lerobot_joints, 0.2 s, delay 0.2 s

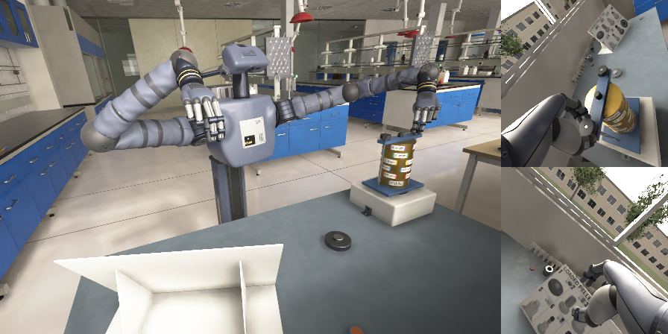R joints 128 79 -79 128 -99 97 -125, 421 -344 427, 26 -6 -97, 94 -20 26, 46, tips 15 16 125, 24 78 126, 6 78 125, -10 40 66, -22 39 60. L joints 115 61 -102 57 130 -88 -64, 567 441 321, 1 -2 -100, -44 90 -3, 26, tips 17 -25 125, 24 -67 126, 5 -65 125, -10 -43 56, -22 -42 51. Torso joints 623. Base. Camera 935 -609 574, -75 54 -38, 60 80 -5
{"right_j1.pos": 128.4, "right_j2.pos": 79.5, "right_j3.pos": -78.9, "right_j4.pos": 128.1, "right_j5.pos": -99.4, "right_j6.pos": 97.0, "right_j7.pos": -124.7, "right_grip.pos": 48, "right_thumb_x.pos": 15.4, "right_thumb_y.pos": 16.2, "right_thumb_z.pos": 124.5, "right_index_x.pos": 23.9, "right_index_y.pos": 77.7, "right_index_z.pos": 125.6, "right_middle_x.pos": 6.1, "right_middle_y.pos": 77.6, "right_middle_z.pos": 125.2, "right_ring_x.pos": -9.7, "right_ring_y.pos": 39.9, "right_ring_z.pos": 65.9, "right_little_x.pos": -21.5, "right_little_y.pos": 38.7, "right_little_z.pos": 59.7, "left_j1.pos": 114.9, "left_j2.pos": 60.9, "left_j3.pos": -102.3, "left_j4.pos": 57.5, "left_j5.pos": 130.1, "left_j6.pos": -88.1, "left_j7.pos": -63.8, "left_grip.pos": 27, "left_thumb_x.pos": 17.5, "left_thumb_y.pos": -25.1, "left_thumb_z.pos": 124.8, "left_index_x.pos": 24.3, "left_index_y.pos": -66.6, "left_index_z.pos": 126.0, "left_middle_x.pos": 4.9, "left_middle_y.pos": -64.9, "left_middle_z.pos": 124.9, "left_ring_x.pos": -10.0, "left_ring_y.pos": -43.2, "left_ring_z.pos": 55.7, "left_little_x.pos": -21.8, "left_little_y.pos": -41.7, "left_little_z.pos": 51.1, "t1.pos": 622.8, "forward.pos": 0.0, "left.pos": 0.0, "turn_left.pos": 0.0}

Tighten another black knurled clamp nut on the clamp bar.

{"right_j1.pos": 128.3, "right_j2.pos": 79.5, "right_j3.pos": -79.0, "right_j4.pos": 128.1, "right_j5.pos": -99.5, "right_j6.pos": 96.9, "right_j7.pos": -124.7, "right_grip.pos": 48, "right_thumb_x.pos": 15.3, "right_thumb_y.pos": 15.9, "right_thumb_z.pos": 124.3, "right_index_x.pos": 23.9, "right_index_y.pos": 77.8, "right_index_z.pos": 125.6, "right_middle_x.pos": 6.0, "right_middle_y.pos": 77.7, "right_middle_z.pos": 125.1, "right_ring_x.pos": -9.8, "right_ring_y.pos": 39.8, "right_ring_z.pos": 65.8, "right_little_x.pos": -21.3, "right_little_y.pos": 38.6, "right_little_z.pos": 59.7, "left_j1.pos": 125.8, "left_j2.pos": 71.6, "left_j3.pos": -110.1, "left_j4.pos": 83.7, "left_j5.pos": 105.7, "left_j6.pos": -67.3, "left_j7.pos": -10.4, "left_grip.pos": 41, "left_thumb_x.pos": 17.6, "left_thumb_y.pos": -17.8, "left_thumb_z.pos": 124.7, "left_index_x.pos": 24.3, "left_index_y.pos": -75.4, "left_index_z.pos": 125.9, "left_middle_x.pos": 4.9, "left_middle_y.pos": -75.4, "left_middle_z.pos": 125.1, "left_ring_x.pos": -9.9, "left_ring_y.pos": -41.2, "left_ring_z.pos": 59.7, "left_little_x.pos": -21.8, "left_little_y.pos": -39.7, "left_little_z.pos": 53.1, "t1.pos": 622.9, "forward.pos": 0.0, "left.pos": 0.0, "turn_left.pos": 0.0}
